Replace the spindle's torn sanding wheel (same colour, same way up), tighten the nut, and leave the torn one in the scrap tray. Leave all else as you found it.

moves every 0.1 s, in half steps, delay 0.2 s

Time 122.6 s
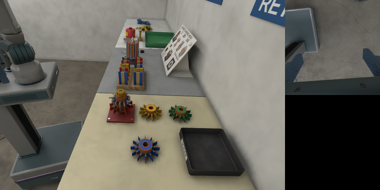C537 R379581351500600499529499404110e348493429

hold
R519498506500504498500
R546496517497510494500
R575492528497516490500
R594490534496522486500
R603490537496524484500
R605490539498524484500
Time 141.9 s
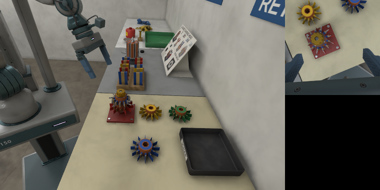C537 R460572380537592487468500405110e355491383

R488500517 B510500500
R488500517 B510500500
R490500515 B510500500
R490500515 B510500500
R490500515 B509500500
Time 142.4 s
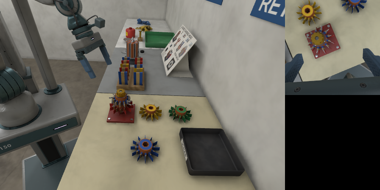C537 R460573381537592487468500405110e355491380

R491500513 B508500500
R493500511 B507500500
R493500511 B507500500
R493500509 B506500500
R493500509 B505500500
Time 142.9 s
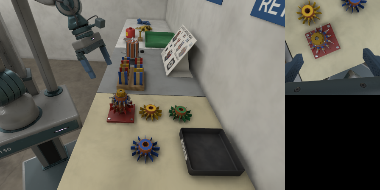C537 R461573381537592487468500405110e356492377

R495500509 B505500500
R497498506
R498498502 B503500500
hold
hold
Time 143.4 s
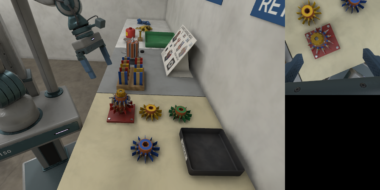C537 R461573380537592487468500405110e356492375

R500502500
hold
R500500500
hold
hold
hold
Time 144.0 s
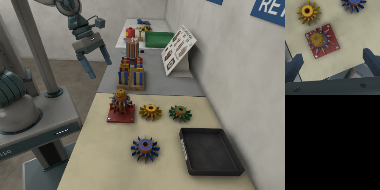C537 R461573380537592487468500405110e356492375

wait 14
R506508503510522501460
R513518507521546504500
R519526508527566505500
R523530512529576507500
R524530514529582507500
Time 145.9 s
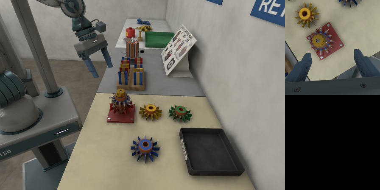C537 R463575381533594489448508415070e360491375

R523532512527584509500
R523532512525586509500
R523530512523588510500
R524530514519588510500
R522530514517588512500
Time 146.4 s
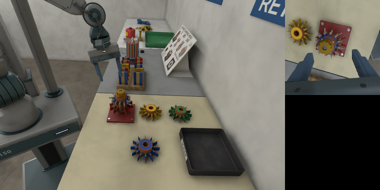C537 R469584385518598493403516479070e379490366

R524530514513588513500
R523528512511584513500
R517524510507568511500
R513518507505548508500
R506508503502526504500
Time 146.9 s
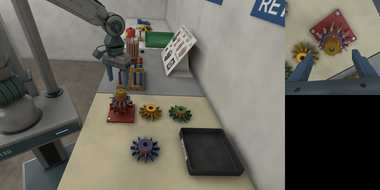C537 R475592388503600499417503556070e399494357

hold
hold
hold
R500520500500490500486
R500540500500482500500
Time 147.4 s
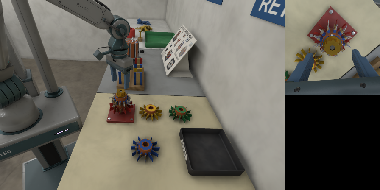C537 R476593389500600500427500569070e404496357

R502546500500482500500
R500540500500488500500
R498534500
R500530500
R500518500
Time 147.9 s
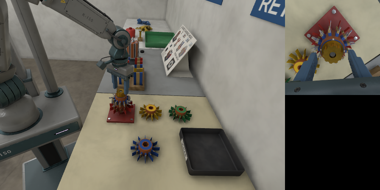C537 R476603389500600500420500560056e409498355

hold
hold
hold
R500500500500500500460
R500500500500500498460
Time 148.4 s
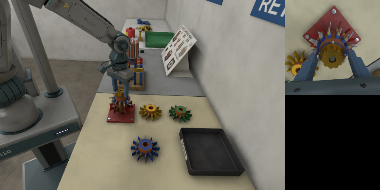C537 R476606389500600500420500560056e411499355

R500500500500500498460
R500500498500500500490
R500500498500496500490
R500500498500482500490
R500498498500462500500
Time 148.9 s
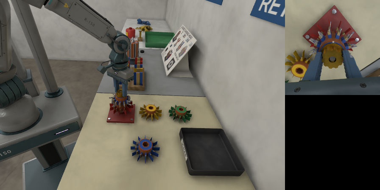C537 R476606389500600500420500560036e411499355

R500498498500430500500
R500498498500402500500
R500498498500390500500
R500498498500390500500e512512464
R500498498500392500500
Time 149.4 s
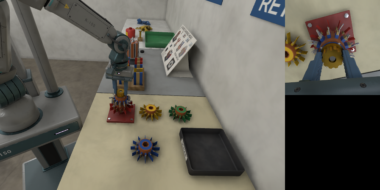C537 R476606389500600500400500506036e412500352

R500498498502392500500
R500498498500392500500e518518458
R500498498500392500500
R500498498500392502500
R500498498500390502500
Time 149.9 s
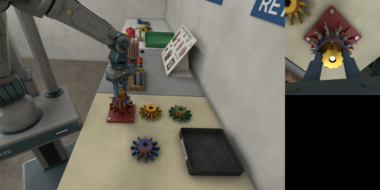C537 R476606389500600500442500419036e415503343

R500498498500390500500e525532451
R502498498500392502500
R502498498500392502500
R502498498500392500500e525542455
R502498498500392500500
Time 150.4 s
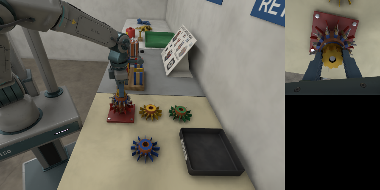C537 R476606389500600500538500407036e421511331

R502498498500392500500
R502498498500392500500e528548461
R502498498500392500500
R502496498500392500500e527552469
R500496498500392500500
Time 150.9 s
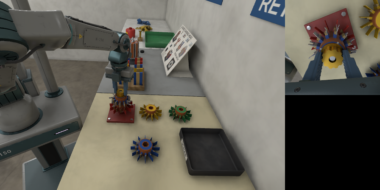C537 R476606389500600500598500482036e428522320

R500496498500392500500
R500496498500390500500e526552477
R500496498500390500500
R500496498500394500500
R500496498500406500500e519542488
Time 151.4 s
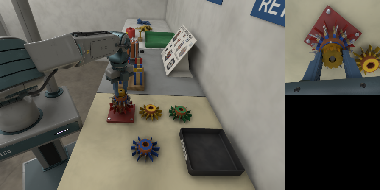C537 R476606389500600500568500574036e435536312

R500496496500422500500
R500496496500454500500
R500496496500484500500
hold
hold
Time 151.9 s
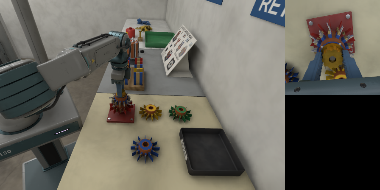C537 R476606389500600500508500600036e439545309

R500496496500518500514
R500496496498540500500
R500496498500572500500e489472509
R500500502500596500500
R498502502500606500500e480456516
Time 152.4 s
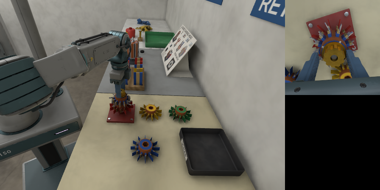C537 R476605388500600500527500596050e438543310

R498500500500608500500
R498500502500608500500e478452522
R500500502500608500500
R498500502500608500500e477454527
R498498498500608500500
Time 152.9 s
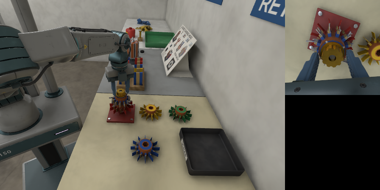C537 R476606389500600500595500530050e433531314

R500500498500608500500
R500500500500610500500e476454535
R500500500500610500500
R500500500500608500500
R500498500500608500500e474462541
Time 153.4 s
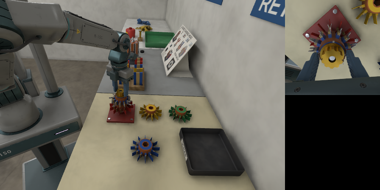C537 R476606389500600500576500435050e426519323

R500498502500608500500
R500500498500608500500
R498500500500608500500e479470543
R498500500500608500500
R500500500500608500500
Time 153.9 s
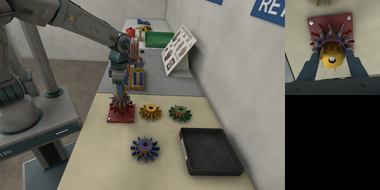C537 R476606389500600500486500401050e419508335

R500498500500608500500e482480540
R500498500500608500500
R500500500500608500500
R500500502500608500500e487488532
R498500500498608500500
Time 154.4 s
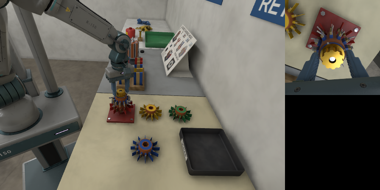C537 R476606388500600500409500459050e414502346

R500500498498608500500
R500498500500608498500
R500498500500604498500
R498500500500584500500
R500500500500562500500e494496523
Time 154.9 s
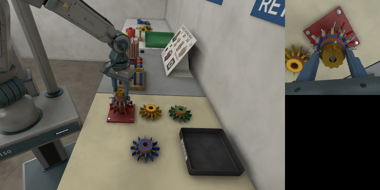C537 R476606389500600500416500555050e411499355

R500500500500548500500e490494535
R500500500500530500500
hold
R500500498
hold
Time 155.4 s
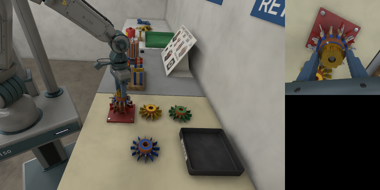C537 R476606389500600500450500587050e408498362

hold
hold
R500500500500482500460
R500498500500460500460
R500498500500430500462
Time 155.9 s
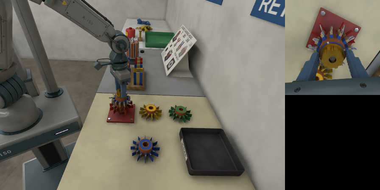C537 R476606389500600500449500586050e408498362

R500498500500406500500
R500500500500394500500
R500500500500392500500
R500500500500390500500
R500500500502390500500
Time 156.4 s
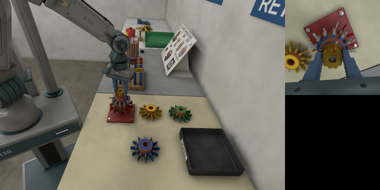C537 R476606389500600500404500527036e409498359

R500500500502392500500
R500500500500392500500
R500500500500390500500
R498500500500390500500
R498500500500392500500e512512466
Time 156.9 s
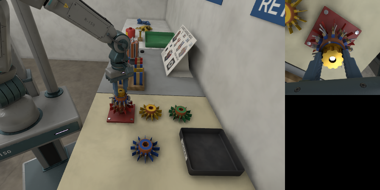C537 R476606389500600500426500432036e411499353

R498500500500392500500
R498500500500392500500
R498500500500392502500
R498500500500392502500e521522455
R498500500500392500500
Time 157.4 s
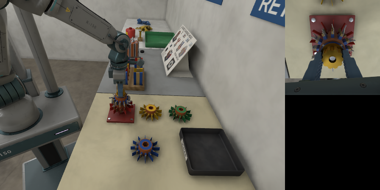C537 R476606389500600500518500402036e414502345

R498500500502392500500
R498500500502390502500
R498500500500390502500e527538451
R498500500500392502500
R498500500500392502500
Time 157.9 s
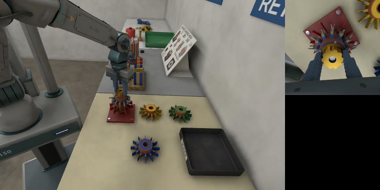C537 R476606389500600500593500463036e419509334

R498500500500392500500e529546455
R498500500500392502500
R498500500500392502500
R498500500500392500500
R498500500500394500500e527550467
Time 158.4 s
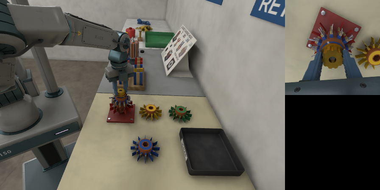C537 R476606389500600500581500558036e427520322

R498500500500404502500
R498500500500422502500
R498500500500454500500
hold
hold
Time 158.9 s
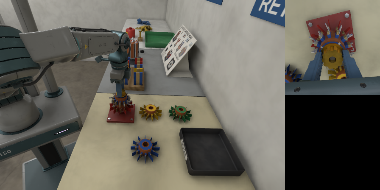C537 R476606389500600500511500599036e433531314

hold
R498500500500518500514
R498500500500538500500
R500500500500568500500e487474513
R500500500500592500500
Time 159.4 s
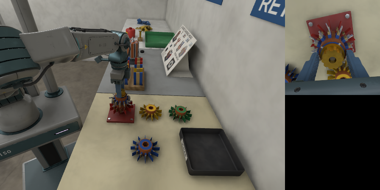C537 R476606389500600500516500599050e433532314

R500500500500602500500
R500498500500604500500
R500498500500604500500e475458531
R500500500500604500500
R500500500500604500500
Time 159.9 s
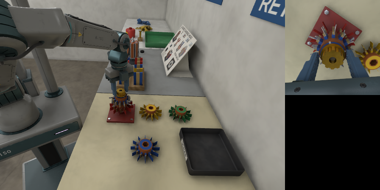C537 R476606389500600500586500552050e427521321

R500498500500604500500
R500498500500604500500e476466539
R500500498500606500500
R500500500500604500500
R498498500500604500500
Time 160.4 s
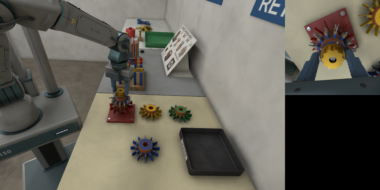C537 R476606389500600500591500459050e421511331

R498500500500604500500e480476540
R500500500500604500500
R500500500500604500500
R500498500500604500500
R500498500500604500500e487488530
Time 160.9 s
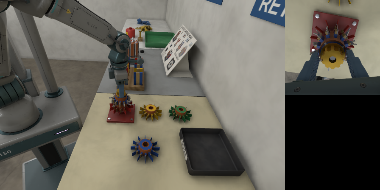C537 R476606389500600500517500401050e415503343

R500500500500604500500
R500500498500604500500
R500498500498604500500
R500500500500604500500
R500500500500604500500
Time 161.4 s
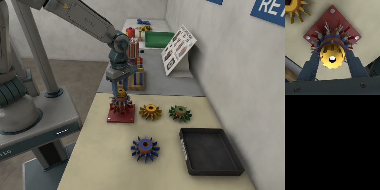C537 R476605389500600500428500430050e411500352

R500500498500606500500
R500498500500602500500
R500500500500592500500
R500500500498574500500
R500500500500544500500
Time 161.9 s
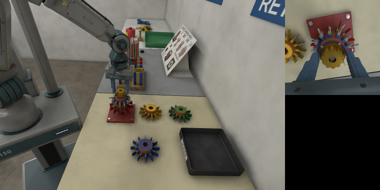C537 R476605389500600500402500518050e409498359

hold
R500500498500502500500
Re503500494
hold
hold
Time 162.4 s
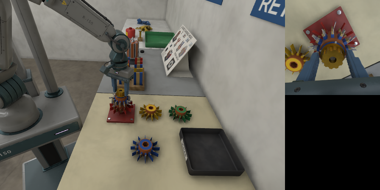C537 R476605389500600500410500544050e408498361

R498500502500482500460
R498500502500460500460
R500500498500432500460
R500500498500410500500
R500500500500398500500
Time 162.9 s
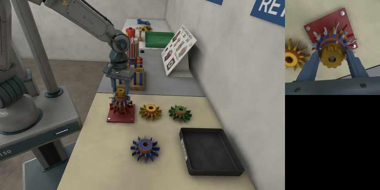C537 R476605389500600500403500525050e409498359

R500500500500396500460
R500498500500396500490e509508471
R498500500502396500490
R498500500502396500490
R498500500500396500500
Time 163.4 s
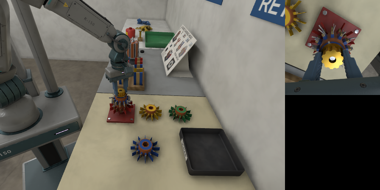C537 R476605389500600500423500437036e411499354

R498500500500394500500
R498500500500394500500e516514462
R498500500500396500500
R498500500500396500500
R498500500500396502500
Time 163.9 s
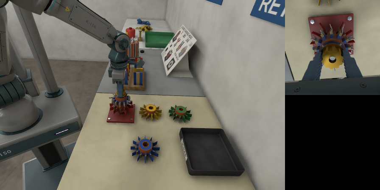C537 R476605389500600500509500400036e414502346

R498500500500396502500e521528455
R498500500500394500500
R498500500500394500500
R498500500500396500500e525534453
R498500500500396500500
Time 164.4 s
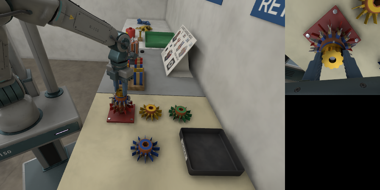C537 R476605389500600500587500451036e419508335

R498500500500396500500
R498500500500396502500
R498500500500396502500e528548459
R498500500500394502500
R498500500502394502500
